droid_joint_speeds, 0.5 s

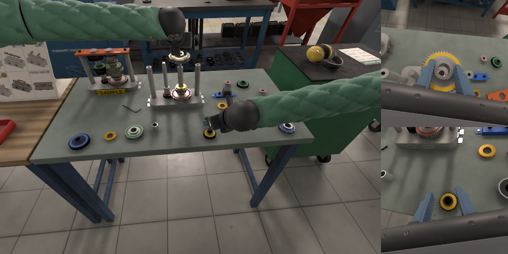R joints 94 54 -114 138 -151 62 84, 641 -140 85, 67 24 -71, 34 -94 0, 44. L joints 102 27 -101 103 -125 67 76, 885 -36 250, 70 -12 -71, -18 -98 0, 37. Torso joints 635. Base. Head -6 45. Camera 145 -10 575, 69 -7 -72, -10 -100 0

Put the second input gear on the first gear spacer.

[-0.07, -0.02, -0.02, -0.03, -0.09, -0.01, 0.03, 0.60, -0.04, 0.00, -0.01, 0.00, -0.05, -0.01, 0.02, 0.75, -0.002, 0.000, 0.000, 0.000, 0.00, 0.00]
